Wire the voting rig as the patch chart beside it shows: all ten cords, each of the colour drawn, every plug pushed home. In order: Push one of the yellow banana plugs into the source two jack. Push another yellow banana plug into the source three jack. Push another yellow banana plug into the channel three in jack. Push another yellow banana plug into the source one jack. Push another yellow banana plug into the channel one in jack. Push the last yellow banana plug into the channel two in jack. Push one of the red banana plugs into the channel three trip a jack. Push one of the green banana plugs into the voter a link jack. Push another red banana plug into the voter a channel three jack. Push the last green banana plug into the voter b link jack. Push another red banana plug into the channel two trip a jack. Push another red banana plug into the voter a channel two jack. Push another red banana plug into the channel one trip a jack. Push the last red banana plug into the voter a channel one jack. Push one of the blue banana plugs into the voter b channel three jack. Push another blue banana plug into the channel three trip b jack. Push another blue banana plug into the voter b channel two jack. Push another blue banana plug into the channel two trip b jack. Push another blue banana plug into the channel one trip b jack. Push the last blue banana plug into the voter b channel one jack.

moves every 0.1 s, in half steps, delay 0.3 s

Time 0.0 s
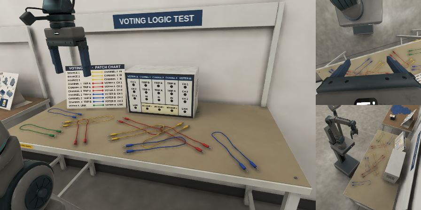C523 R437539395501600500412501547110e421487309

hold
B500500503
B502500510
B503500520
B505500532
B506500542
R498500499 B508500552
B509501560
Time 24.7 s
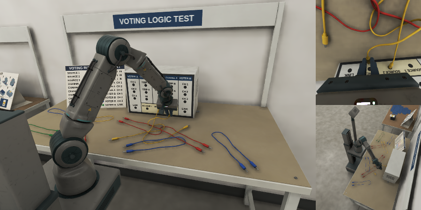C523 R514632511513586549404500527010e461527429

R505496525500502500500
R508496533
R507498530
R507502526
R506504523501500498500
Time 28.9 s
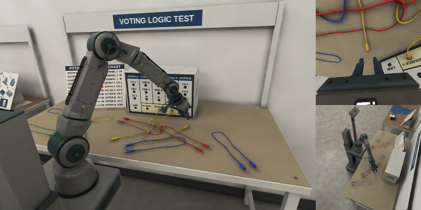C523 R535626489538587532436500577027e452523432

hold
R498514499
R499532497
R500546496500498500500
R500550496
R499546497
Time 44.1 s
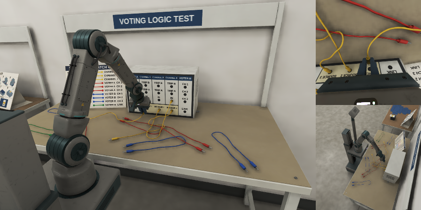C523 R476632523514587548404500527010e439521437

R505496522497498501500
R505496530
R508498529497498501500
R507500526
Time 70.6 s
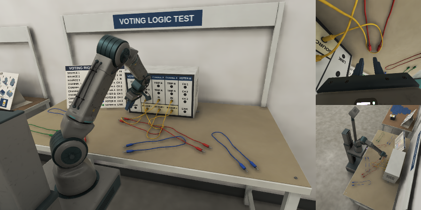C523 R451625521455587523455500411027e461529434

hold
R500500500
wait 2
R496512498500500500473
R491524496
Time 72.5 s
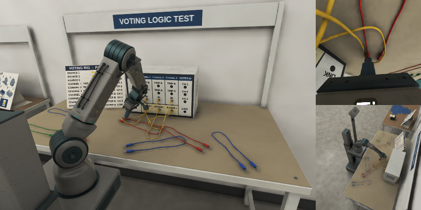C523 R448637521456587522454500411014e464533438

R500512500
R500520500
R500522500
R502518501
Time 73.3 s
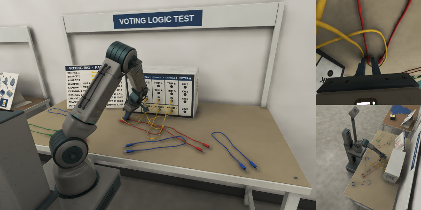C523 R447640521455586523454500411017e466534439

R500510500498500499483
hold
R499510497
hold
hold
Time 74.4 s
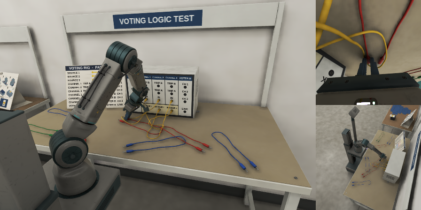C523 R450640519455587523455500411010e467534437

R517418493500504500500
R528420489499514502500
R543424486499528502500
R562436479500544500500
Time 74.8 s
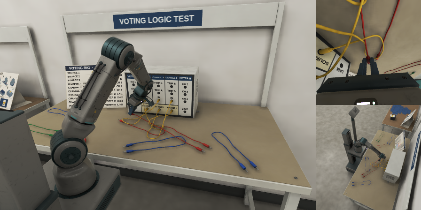C523 R457626516456587523453500412010e463528430

R576450477500554500500
R582462474500560500500
R584466475500560500500
R582468474500560500500
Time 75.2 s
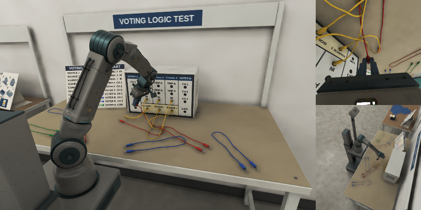C523 R468613513464587534431500427010e456522422

R582472474500560500500
R583478472500562500500
R585480473500562500500
R584484475500560500500
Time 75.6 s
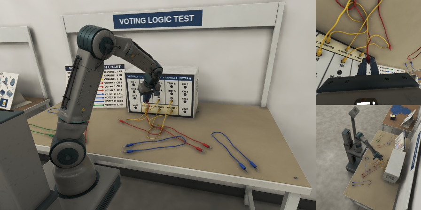C523 R484606508480587546408500461010e450518416

R585486477501560498500
R582492492501556498500
R575496511500548500500
R556506535500532500500
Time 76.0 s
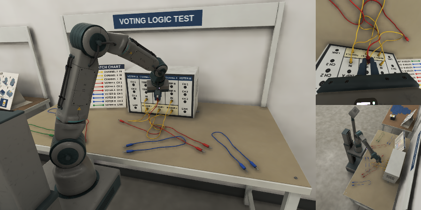C523 R501603503501586550400500503010e446516414

R535512546
R516510539
R508506524
R504502511500500500500
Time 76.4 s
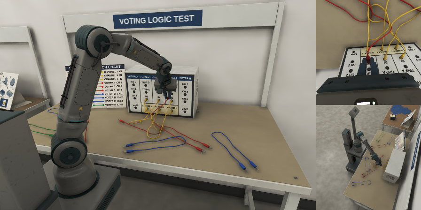C523 R513604508513586549404500527010e450519420

hold
R499500502
hold
hold
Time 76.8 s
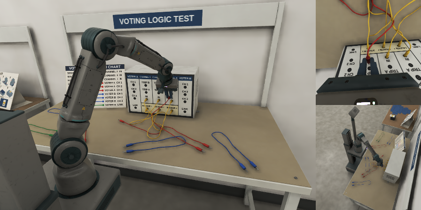C523 R514604512513586549404500527010e452520422

hold
R504498511500502500500
R506496523
R509498531501502498500
R508498529
R507500521
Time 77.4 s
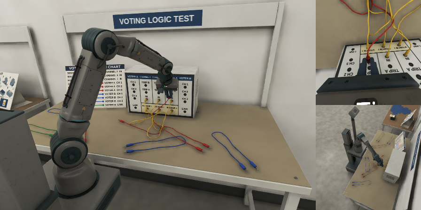C523 R515604514514586549404500527010e453521423

R506504519
R505504516
R504502515
R502500510
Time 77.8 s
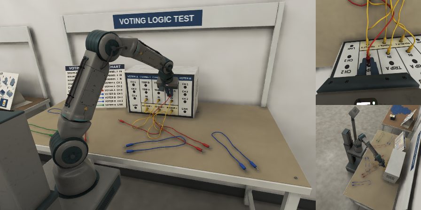C523 R516604519515586549404500528010e454522427

hold
R502500505
hold
hold
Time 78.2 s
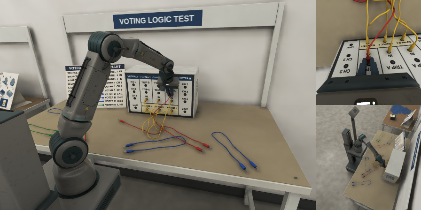C523 R516604520514586548404500528010e455523428

hold
R501500507
R503500513
R505500521
R506500523
R505500525
R507500526
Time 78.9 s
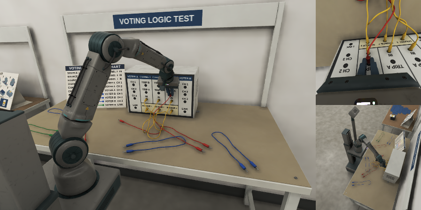C523 R517604521514586548404500528010e456524429

R505500521
R505500518
R504500511505500498500
R501500503
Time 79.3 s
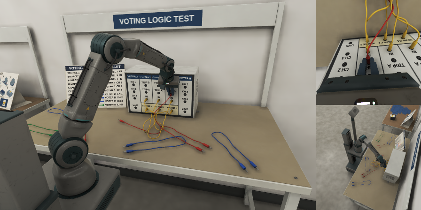C523 R517604523514587547404500528010e457525431

R500500500
R500500500
hold
hold
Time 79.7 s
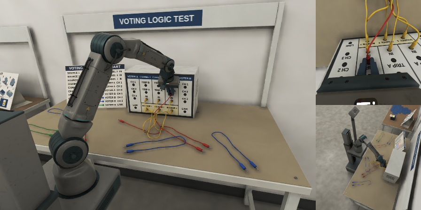C523 R517604523514586548404500528010e456525430

R497500501502500501517
hold
hold
hold
R498490490
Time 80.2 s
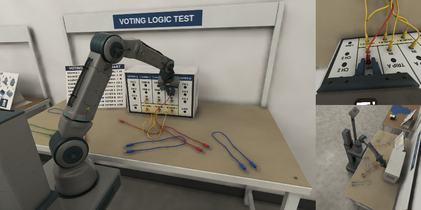C523 R517604523514586549404500528027e456524430

R491474473
R475462456500504500500
R451458446500510500500
R426468452498518499500
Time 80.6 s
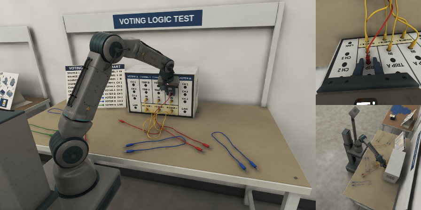C523 R516603521514586549404500528027e455523428

R406484464498524499500
R395500477497530501500
R390508483499534502500
R388512487499536502500
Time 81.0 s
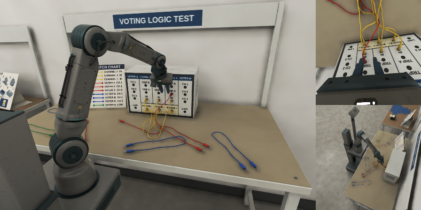C523 R503596511520586547408500539027e440515419

R386514486500536500500
R387514489499534502500
R387512489499534502500
R387514489499536502500
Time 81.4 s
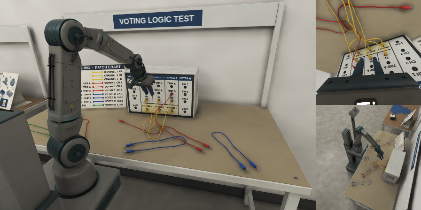C523 R481598508530586541419500559027e426512413

R386516486497536501500
R386516486499536502500
R386516486499536502500
R385518488499536502500
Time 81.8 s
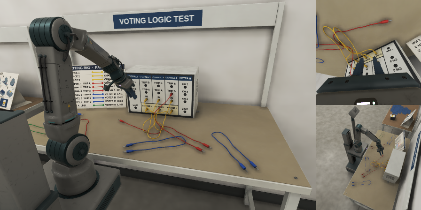C523 R459601505539586533435500576027e419511409

R385520488499536502500
R387520489500536500500
R386520486498536499500
R385520488497536501500
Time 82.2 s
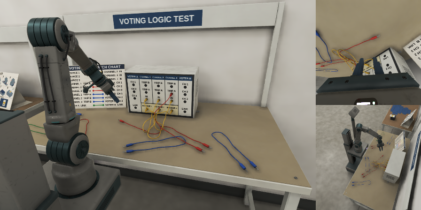C523 R436604502545586522456500590027e417511412

R385522488499536502500
R385522488499536502500
R386522486499536502500
R386524486500536500500e474528574
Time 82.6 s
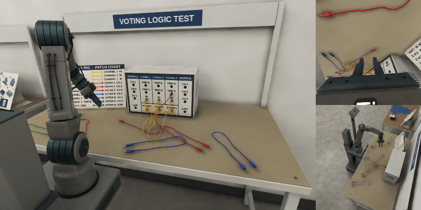C523 R413608500550586510479500598027e415513423

R386524486500534500500
R385524488499534502500
R385524488499536502500
R388526487500536500500
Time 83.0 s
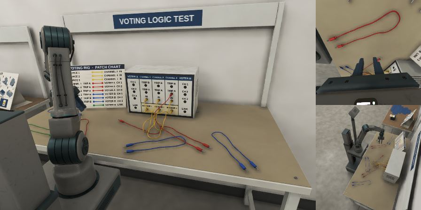C523 R390613497551586498504500600027e409519438

R388528487500534500500
R402534485499530502500
R428544482499526502500
R462544486500518500500e462522514
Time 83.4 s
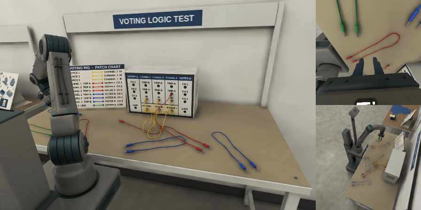C523 R368618494549586486528500596027e398527450

R487530491500510500500e472508497
R500514496e483498489
Re493496492
R504502500
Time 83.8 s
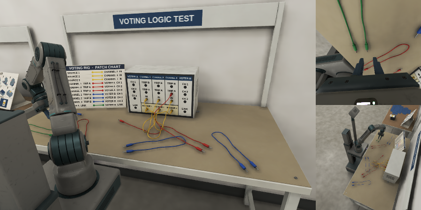C523 R357625491546586480541500591027e390532453

hold
hold
hold
R501516498
R501532498
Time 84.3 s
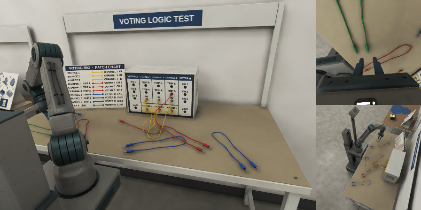C523 R358626491546586479541500591027e389532452

R502546496e482512505
R502548496e473512500
R503546495e470510496
R503540499e472508497
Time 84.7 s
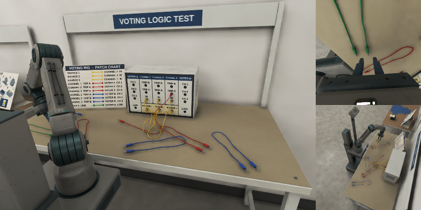C523 R358632490546586479541500591027e387533453

R503530499e480508499
R501522498
R501514498
hold
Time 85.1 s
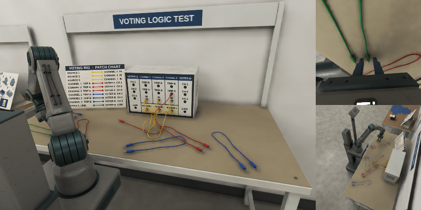C523 R359640490546586479541500591027e382535453

R500510500
hold
hold
R500510500499498502473
hold
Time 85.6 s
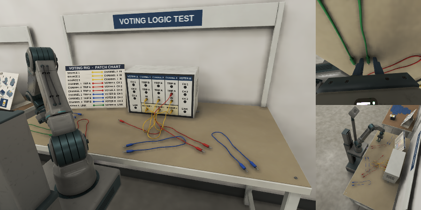C523 R359640490546586480541500591027e381536453

hold
hold
R502496501
R500472500
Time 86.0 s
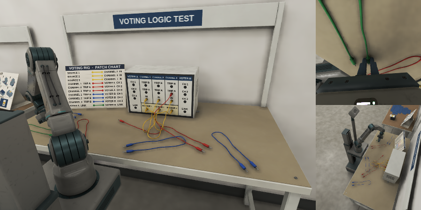C523 R359640490546587480540500592010e381536453

R511446505500494500500
R532428512500482500500
R564434520500468500500
R590452527500456500500
R606468530500446500500
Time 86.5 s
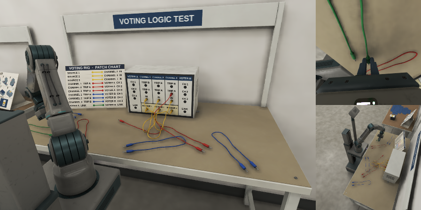C523 R361632491547587482535500594010e385531449

R613478534501442498500
R615480535501442498500
R615482535503444499500
R613484534502442501500
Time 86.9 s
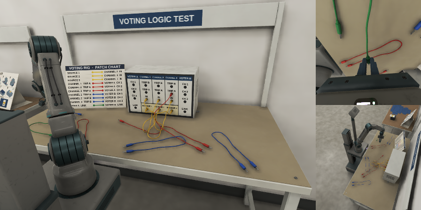C523 R380624497550587499501501600010e396523441

R613486534500442500500
R613488534500442500500
R612490536503444499500
R613492534503442499500
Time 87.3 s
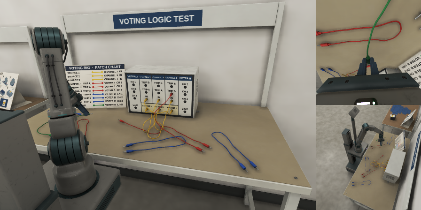C523 R403621504546587519462500593010e406516431

R613494534503442499500
R611496533500444500500
R605496532500446500500
R597498530500450500500
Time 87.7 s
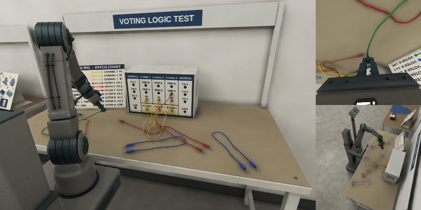C523 R425619511536586536429500571010e415513423

R587504528503454499500
R581512527503460499500
R564528528501468498500
R546548525501478498500
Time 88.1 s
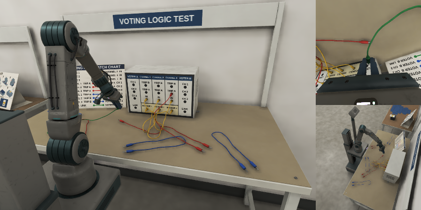C523 R445620518521587545410500543010e423513423

R527556531501488498500
R517550538
R510530534
R506514523500500500500
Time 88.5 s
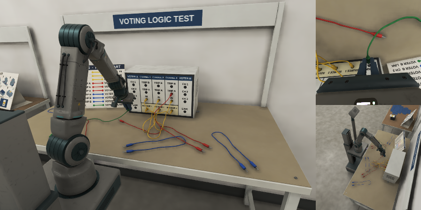C523 R455628523514586549404500527010e433517431

R504500511
R502500505
hold
hold
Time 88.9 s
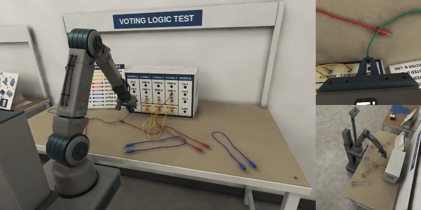C523 R456632528514586549404500527010e435520437

hold
R504498511
R506498523
R507498530
R508500529
